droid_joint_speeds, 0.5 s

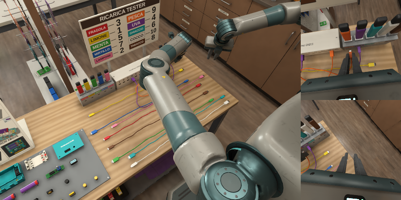R joints 98 53 -108 119 -113 86 -66, 595 -350 141, 28 -28 -92, -71 -71 0, 24. L joints 83 -10 -102 54 -113 69 -107, 753 -156 52, 39 1 -92, 1 -100 0, 11. Torso joints 793. Base. Camera 90 423 876, 49 -35 -80, -57 -82 1

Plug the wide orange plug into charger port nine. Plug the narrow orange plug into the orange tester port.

[0.00, 0.00, 0.00, 0.00, 0.00, 0.00, 0.00, 0.81, -0.01, -0.05, 0.02, -0.19, 0.04, -0.04, -0.14, 1.00, 0.000, 0.000, 0.000, 0.000]
